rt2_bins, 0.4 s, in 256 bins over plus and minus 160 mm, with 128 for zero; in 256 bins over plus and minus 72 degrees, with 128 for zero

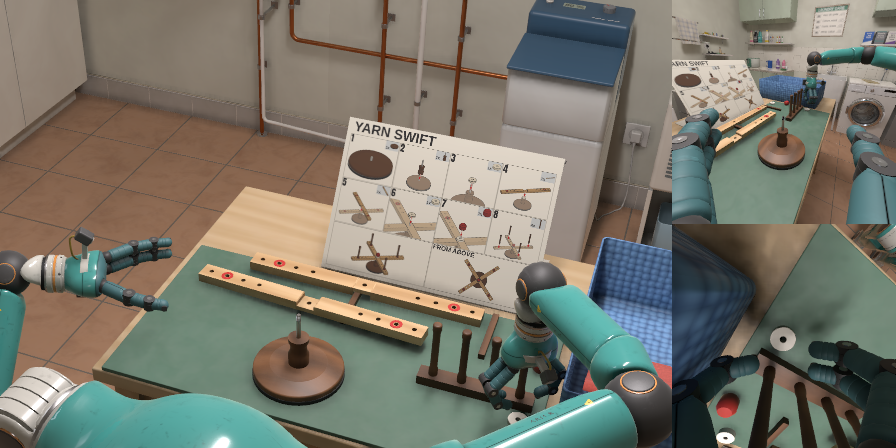R 540 -310 60, 0 1 -100, -60 80 1, 44, tips 0 -31 129, 12 30 130, -12 30 130. L 429 267 231, 43 -90 -7, -90 -43 0, 126, tips 0 75 145, 12 -74 147, -12 -74 147. Base. Camera -694 -413 1225, 78 27 -57, 34 -94 2

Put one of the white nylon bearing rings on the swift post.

0 128 127 120 128 128 128 165 128 128 128 128 128 128 128 128 128 128 128 128 128 128 128 0 128 128 128 128 128 128 128 128 128 128 128 128
